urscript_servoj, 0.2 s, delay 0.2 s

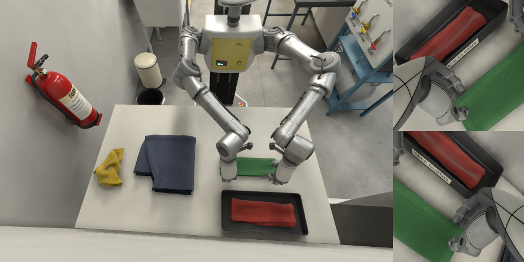R joints 107 23 -107 57 116 -63 45, 769 -9 68, -42 0 -91, 90 9 -42, 30, tips 15 28 134, 25 73 135, 7 74 135, -11 74 131. L joints 104 43 -108 70 115 -60 34, 768 190 68, -42 0 -91, -90 12 41, 30, tips 15 -27 134, 25 -74 135, 6 -73 135, -12 -74 132. Torso joints 555. Base. Camera 1043 -111 919, -48 -6 -87, -6 100 -4
servoj([1.8596, 0.3986, -1.8643, 0.9986, 2.0259, -1.1041, 0.7846]) # right
rq_move(182) # right
set_thumb([0.015, 0.028, 0.134]) # right
set_index([0.025, 0.073, 0.135]) # right
set_middle([0.007, 0.074, 0.135]) # right
set_ring([-0.011, 0.074, 0.131]) # right
servoj([1.8119, 0.7503, -1.8903, 1.2141, 2.0013, -1.0450, 0.5899]) # left
rq_move(181) # left
set_thumb([0.015, -0.027, 0.134]) # left
set_index([0.025, -0.074, 0.135]) # left
set_middle([0.006, -0.073, 0.135]) # left
set_ring([-0.012, -0.074, 0.132]) # left
set_torso([0.555])
set_base([0.000, 0.000, 0.0000])

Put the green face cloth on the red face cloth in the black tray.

servoj([1.9579, 0.4861, -1.9665, 1.2532, 1.8763, -0.9058, 0.9969]) # right
rq_move(181) # right
set_thumb([0.014, 0.028, 0.134]) # right
set_index([0.025, 0.074, 0.135]) # right
set_middle([0.007, 0.075, 0.135]) # right
set_ring([-0.011, 0.075, 0.131]) # right
servoj([1.8915, 0.8422, -1.9685, 1.4298, 1.8286, -0.8567, 0.7744]) # left
set_thumb([0.014, -0.028, 0.134]) # left
